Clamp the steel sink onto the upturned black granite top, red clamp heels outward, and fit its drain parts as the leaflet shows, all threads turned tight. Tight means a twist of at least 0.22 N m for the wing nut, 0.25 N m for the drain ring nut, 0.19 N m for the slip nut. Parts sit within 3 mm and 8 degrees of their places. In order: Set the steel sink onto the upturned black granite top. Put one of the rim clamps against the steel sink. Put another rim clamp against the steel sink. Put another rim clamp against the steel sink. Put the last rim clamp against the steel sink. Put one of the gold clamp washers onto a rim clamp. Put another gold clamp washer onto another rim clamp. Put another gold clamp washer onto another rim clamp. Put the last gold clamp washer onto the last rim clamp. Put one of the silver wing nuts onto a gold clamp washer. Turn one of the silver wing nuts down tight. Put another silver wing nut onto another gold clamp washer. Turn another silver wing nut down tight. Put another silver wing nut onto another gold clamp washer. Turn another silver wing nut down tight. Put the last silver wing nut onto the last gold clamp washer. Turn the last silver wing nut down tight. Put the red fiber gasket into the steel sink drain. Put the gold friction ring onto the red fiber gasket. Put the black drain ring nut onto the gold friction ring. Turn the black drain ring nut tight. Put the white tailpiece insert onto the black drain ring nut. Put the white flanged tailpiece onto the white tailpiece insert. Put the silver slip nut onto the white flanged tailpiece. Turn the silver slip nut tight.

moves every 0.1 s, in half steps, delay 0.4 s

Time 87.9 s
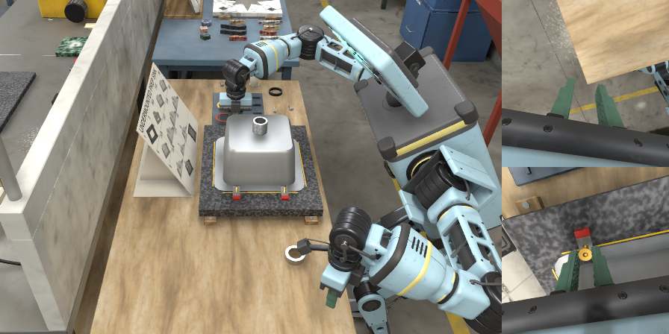C539 R493749608500600495600500502019e558685654 L553725413500600500550500587031e623695390

R500510500
R500510500
R500510500
R500508500
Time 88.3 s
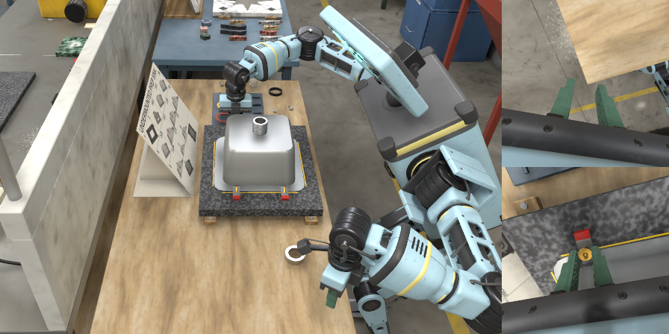C539 R493751608500600495600500502019e558686654 L553725413500600500550500587031e623695390

R500506500
hold
hold
hold
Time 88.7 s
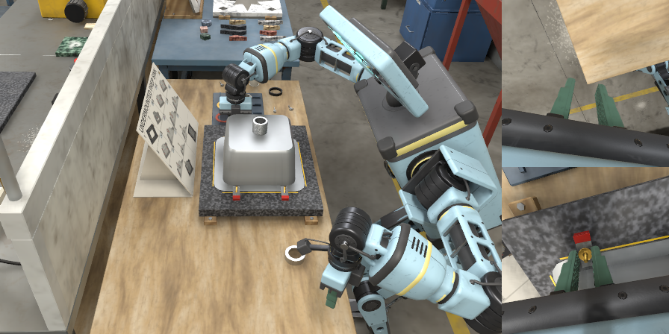C539 R493753608500600495600500502019e557687654 L553725413500600500550500587031e623695390

R500500500500500500510
hold
hold
hold
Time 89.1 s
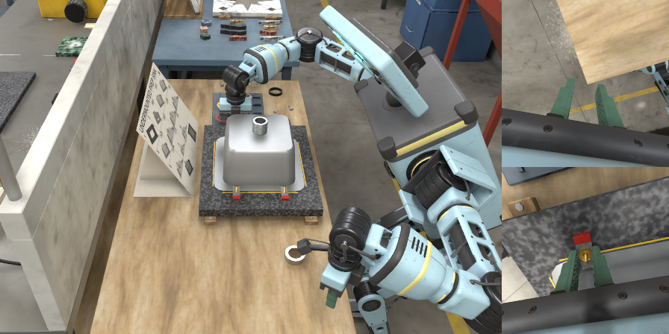C539 R493754608500600495600500502019e557687654 L553725413500600500550500587031e623695390

R500486500
R500460500
R506456520
R515480557502500500500
